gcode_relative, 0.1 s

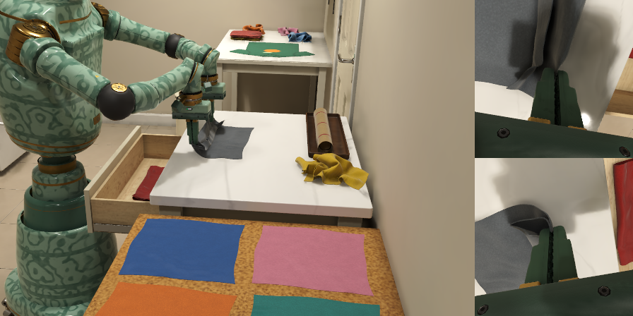R 495 -104 875, 4 0 -100, -100 8 -4, 2. L 510 119 875, 4 1 -100, -100 8 -4, 2. Base. Camera 781 -1632 1461, -9 92 -38, 99 11 2

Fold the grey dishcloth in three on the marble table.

T1 G91 G1 X4.4 Y-0.6 Z5.8 A0.1 B0.8 C0.0 S5.2
T2 G91 G1 X5.0 Y-0.5 Z6.1 A0.0 B0.7 C0.0 S5.0
